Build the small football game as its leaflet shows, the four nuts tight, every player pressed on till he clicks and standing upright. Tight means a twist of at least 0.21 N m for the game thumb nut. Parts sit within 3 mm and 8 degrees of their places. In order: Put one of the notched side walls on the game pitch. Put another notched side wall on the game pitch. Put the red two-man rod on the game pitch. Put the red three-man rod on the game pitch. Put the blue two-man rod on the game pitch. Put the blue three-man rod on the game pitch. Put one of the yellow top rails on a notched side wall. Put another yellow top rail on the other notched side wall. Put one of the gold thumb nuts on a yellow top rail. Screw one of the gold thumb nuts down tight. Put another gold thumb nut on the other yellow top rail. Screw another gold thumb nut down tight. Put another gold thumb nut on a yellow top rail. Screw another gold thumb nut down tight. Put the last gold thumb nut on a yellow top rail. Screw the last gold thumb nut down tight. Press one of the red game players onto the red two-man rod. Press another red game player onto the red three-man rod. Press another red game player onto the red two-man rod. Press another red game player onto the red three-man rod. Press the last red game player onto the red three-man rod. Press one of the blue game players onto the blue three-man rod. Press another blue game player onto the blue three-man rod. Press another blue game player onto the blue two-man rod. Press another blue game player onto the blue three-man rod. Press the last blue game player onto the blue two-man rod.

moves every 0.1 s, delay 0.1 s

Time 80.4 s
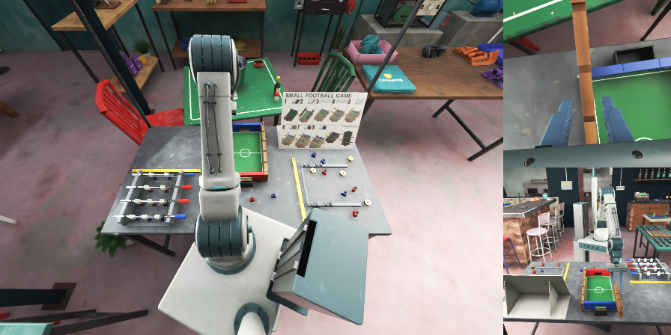C556 R464662438497593536600504498034e477549352 E433556

R500500500
hold
R500503501
R500507502
R500512504498500499500
R500514505
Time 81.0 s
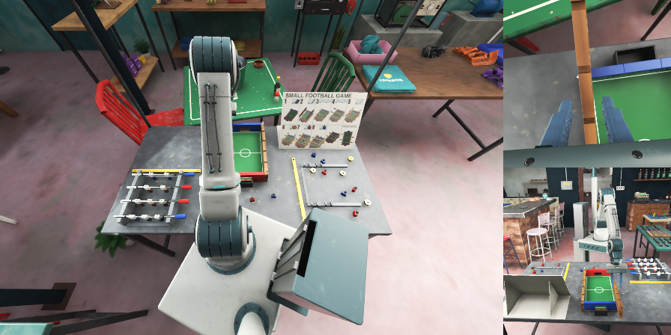C556 R464664439497593536600504498034e477550353 E433556

R499516506498501499500
R499516506498501499500
R499517505497500499500
R500516505497500499500
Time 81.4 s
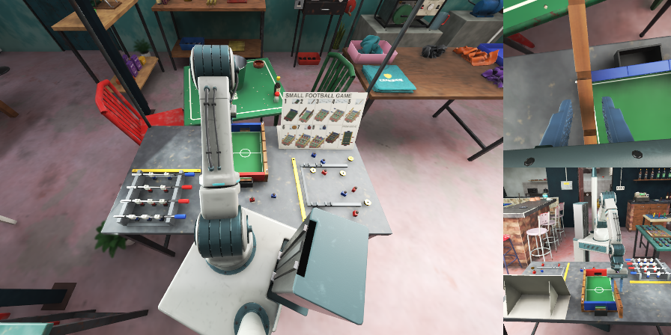C556 R464671441499595532600502497034e476555357 E433556

R500513504
R500509503
hold
R500501501
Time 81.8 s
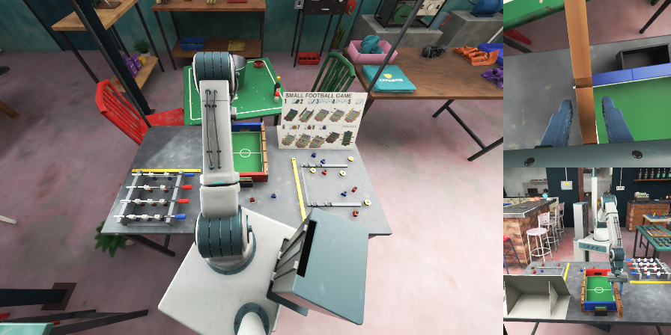C556 R464676443499595530600501497034e475560360 E433556

hold
R500500500499500500474
hold
R500500500
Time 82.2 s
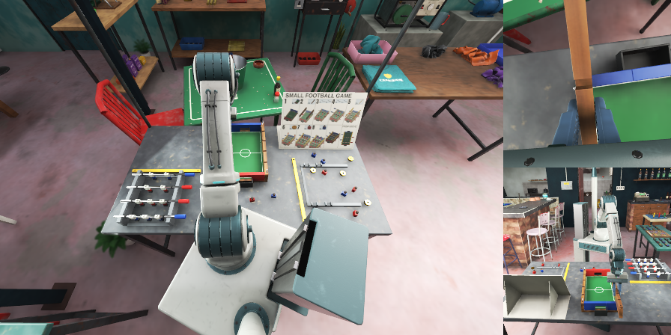C556 R464676443499596530600501497016e475560361 E433556

hold
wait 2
R500495500
R500489499
R500478498
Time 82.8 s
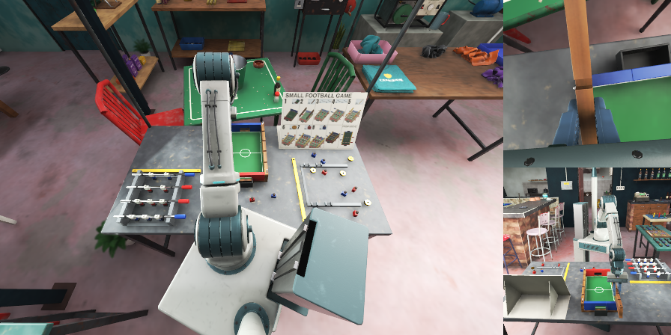C556 R464675443500596529600501497016e475560360 E433556

R501471495499500500500
R503470484497499500500
R505478470493498500500
R508488454489498500500
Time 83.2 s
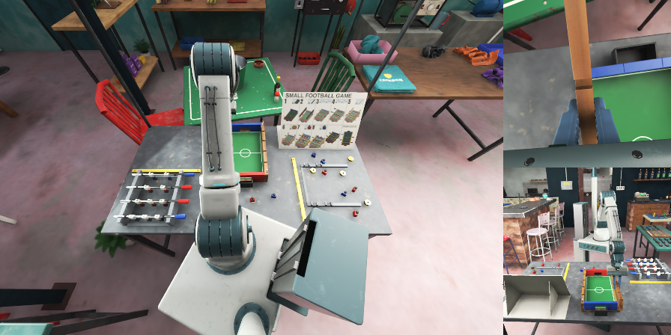C556 R465665438499596527600501498016e476553356 E433556

R510496444487497499500e514479483
R511501441486497499500e513482484
R510503445487497499500
R507506459489498500500
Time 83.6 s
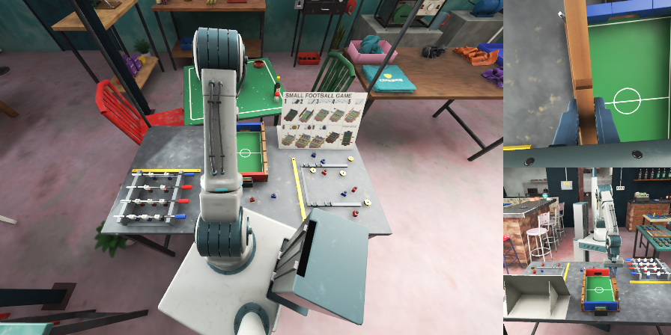C556 R469663417500600509600500502016e481545349 E433556

R505508474493499500500
R503506488
R501503495
hold
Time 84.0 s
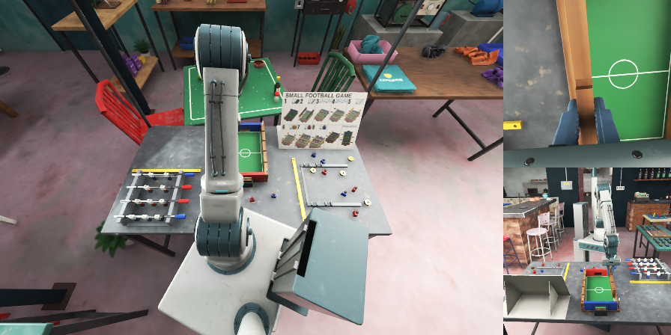C556 R471666408500600501600500503016e483543347 E433556

hold
hold
R496500500
R492501500
R486502499
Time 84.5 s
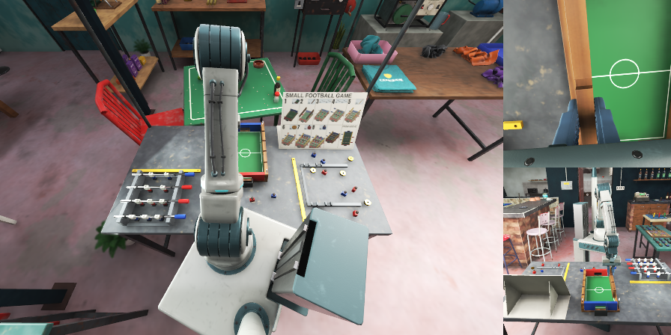C556 R470666408500600501600500503016e482543347 E433556

R483503499
R484503499
R488503499499500499500
R494503499
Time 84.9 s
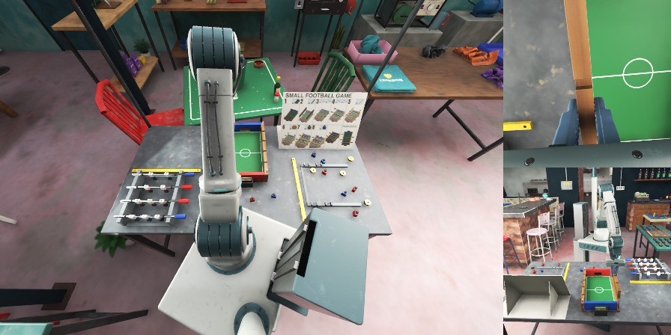C556 R464667407500600501600500503016e479544348 E433556

R498504500500500500500
R500504500
R501504500
hold
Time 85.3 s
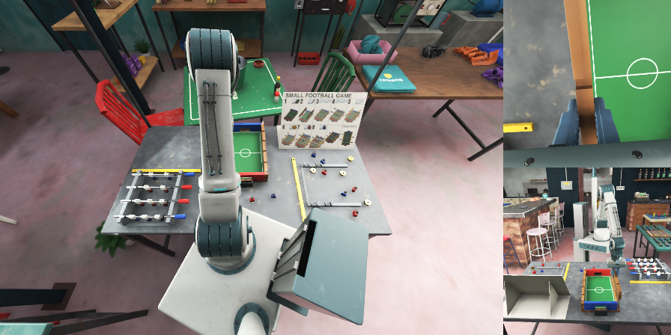C556 R463669407500600501600500503016e477545349 E433556

R500501500
hold
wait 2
R500503500
R500508500
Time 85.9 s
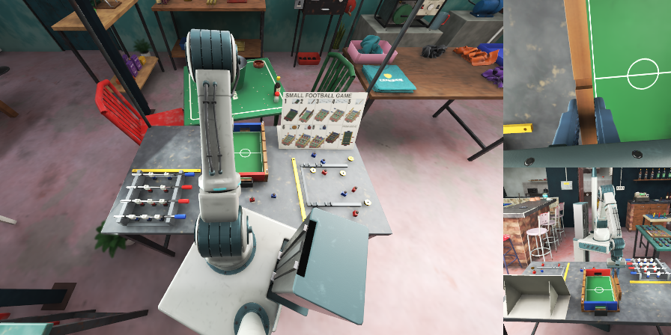C556 R463670407500600501600500503016e477545349 E433556

R500515500
R500520500
R500522499
R500523499
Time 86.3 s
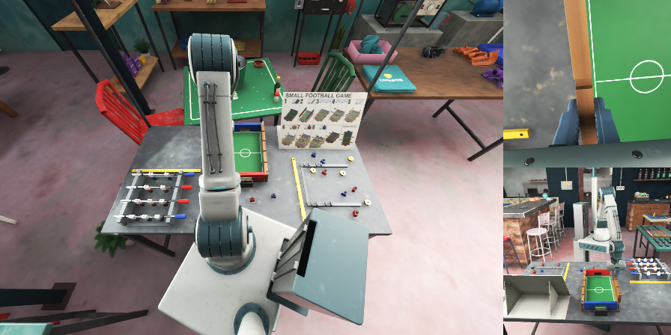C556 R463676407500600501600500503016e477549352 E433556

R500523500
R500522500
R500517500
R500512500500500500518
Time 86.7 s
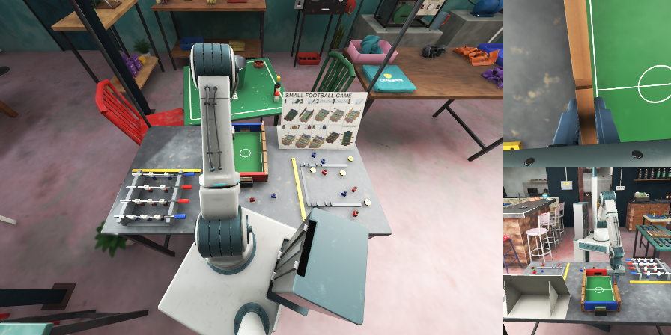C556 R463685407500600501600500503016e476555357 E433556

R500507500
hold
hold
hold
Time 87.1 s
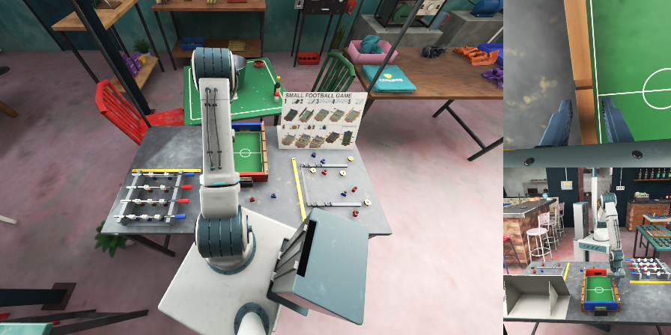C556 R463689407500600501600500503034e475557359 E433556

hold
R500494499
R500486499
R500474499
R498467498500498500500
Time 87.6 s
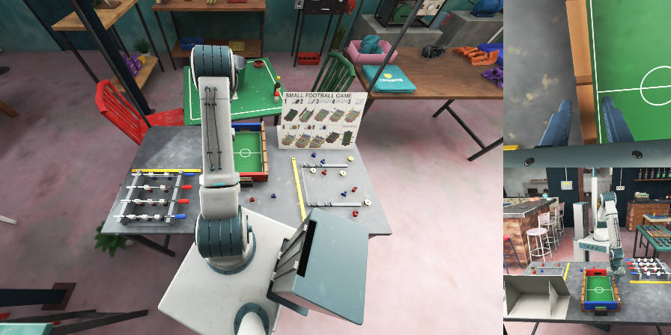C556 R463685407500600501600500503034e475555357 E433556

R490468491500493500500
R479475482500487500500e498479483
R466486472500478500500
R457494464500472500503
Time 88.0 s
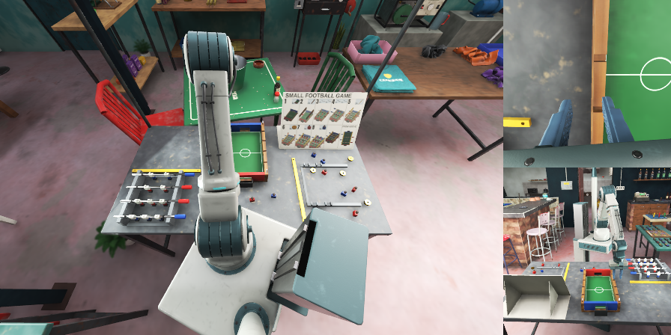C556 R457674402500600501599500516034e475547350 E433556

R451499458500469500500
R449499457500468500500
R450500457499467500500
R450500458499467500500
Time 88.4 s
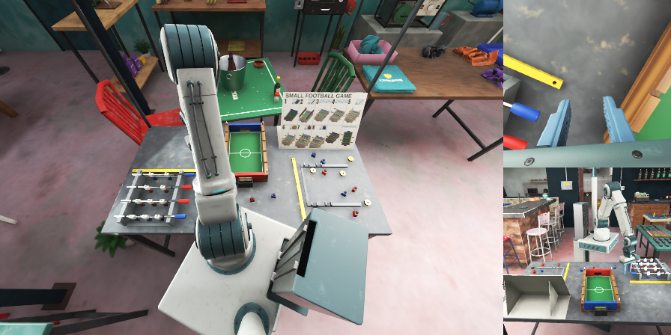C556 R437673386500600501583499556037e468542345 E433556

R451500457500468500500
R451500457500468500500
R450500457500468500500
R450500458500468500500e476503492
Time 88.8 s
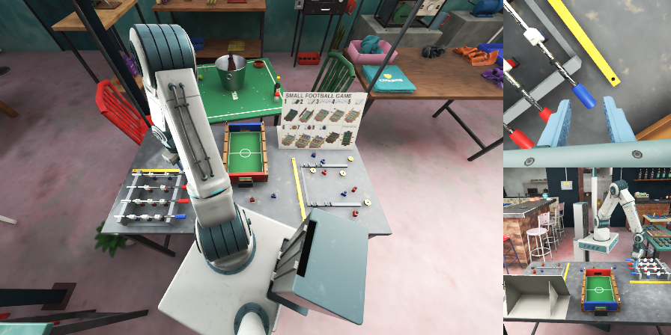C556 R417673368500600501549499587037e457540340 E433556

R452501460500469500500e476504493
R456502463500471500500
R466506472499478500500
R478509481499486500500
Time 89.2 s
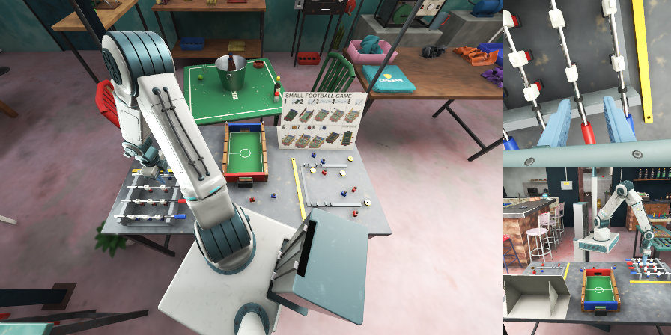C556 R398674352500600501509499600037e447541336 E433556

R491507492500494500500
R497503497
R499500500500500501500
R500500500
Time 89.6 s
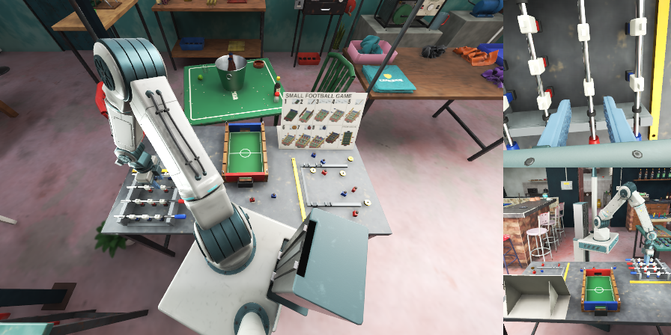C556 R394676349500600501500499600037e442544336 E433556

hold
hold
R498513502
R496526504
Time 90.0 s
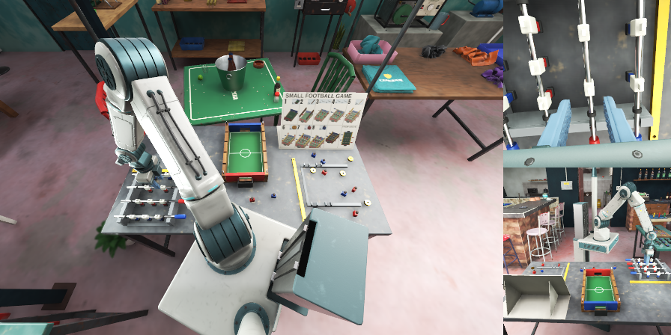C556 R394676349499600501500499600037e442544336 E433556

R497532503
R499526501
R501517500
R500511500
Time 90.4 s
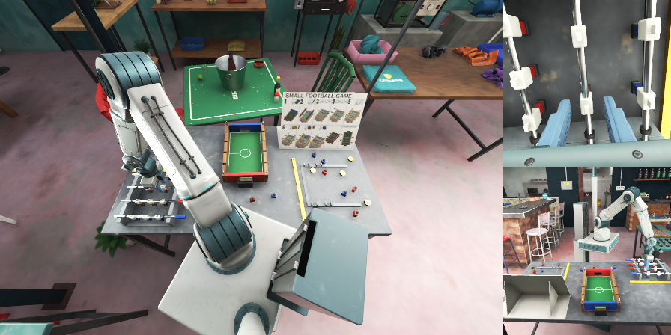C556 R393688350499600500500500600037e436551339 E433556

hold
hold
hold
R500500500500500500470
hold
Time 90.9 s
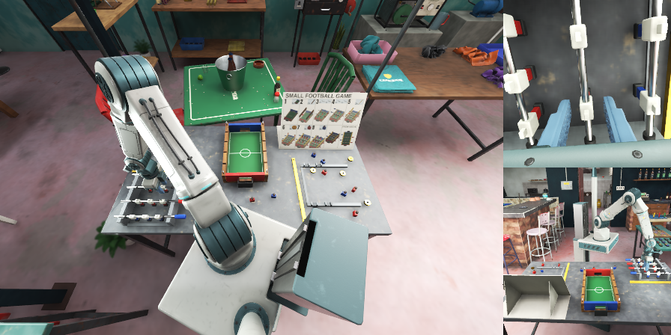C556 R393690350499600501500499600037e434553340 E433556

hold
hold
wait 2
R500494500
R500486500
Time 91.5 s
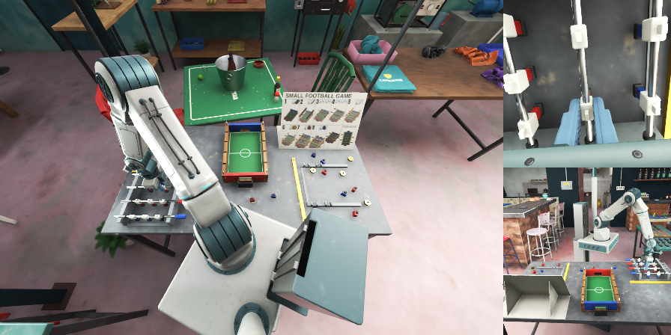C556 R393690350499600501500499600014e434553340 E433556

R503472501
R509462503
R523455507500499500500
R538454511
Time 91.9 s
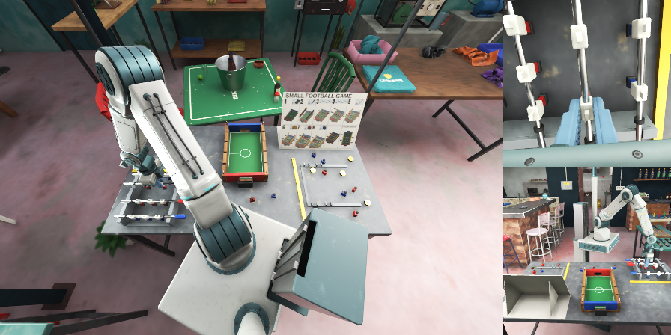C556 R395680350499600501500499600014e440546338 E433556

R552455515
R560460517
R564472518
R565484518e547486490
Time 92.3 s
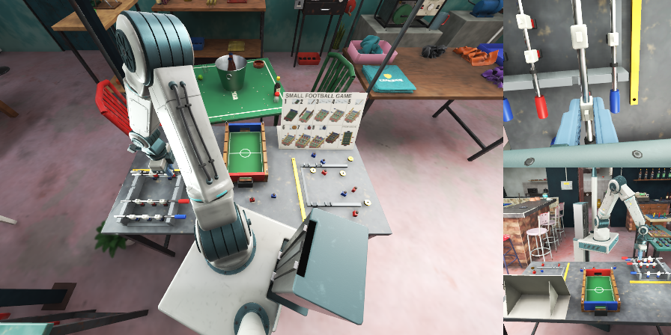C556 R414662356499600501499499600014e461532332 E433556

R564494518500499499500e541492494
R564498519
R564500519
R564500519
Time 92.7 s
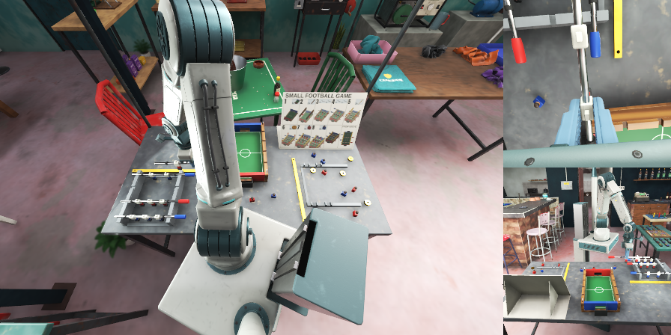C556 R440658364499600501498499600014e479528328 E433556

R564500518
R563500518500499500500
R563504519
R563510519
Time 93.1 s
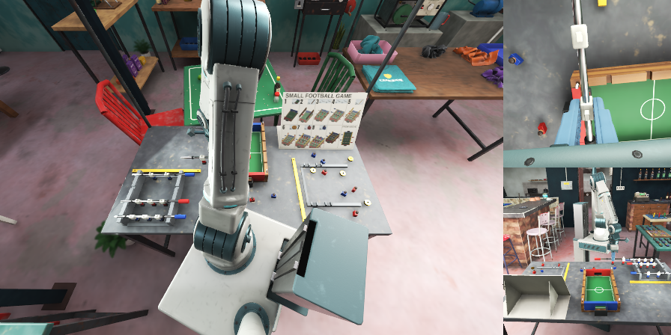C556 R466658371499600501498499600014e493528327 E433556

R561520519500500499500
R557528517
R543527513
R528519508
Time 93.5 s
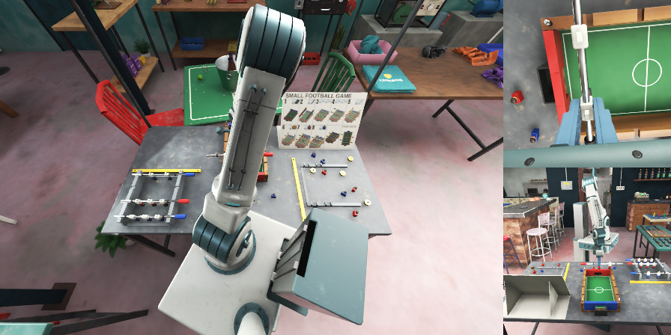C556 R491666379500600501497499600014e506534331 E433556

R513509504
hold
hold
hold
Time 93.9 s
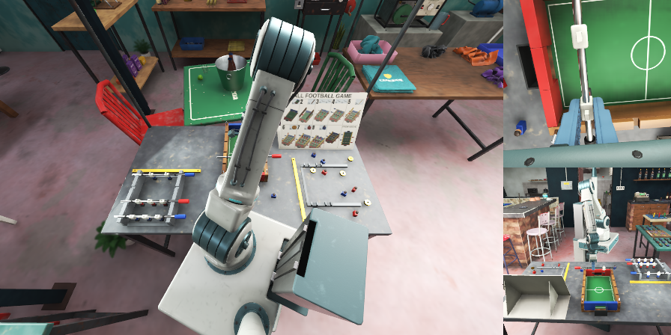C556 R499671381500600501497499600014e511538334 E433556

hold
hold
R500514500e505510509
R500527500e504518519
